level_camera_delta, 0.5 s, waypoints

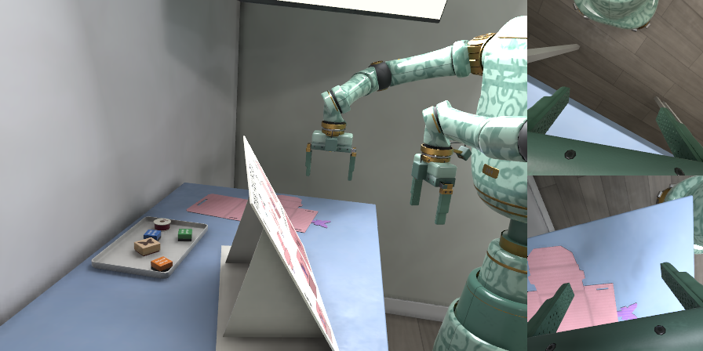R 209 366 1268, 0 100 1, 98 0 -21, 110. L 402 363 998, 0 100 0, 16 0 -99, 110. Base. Camera 467, 1 29 96, 100 -5 0

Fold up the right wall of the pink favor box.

R500501500 L500500500 B513498494
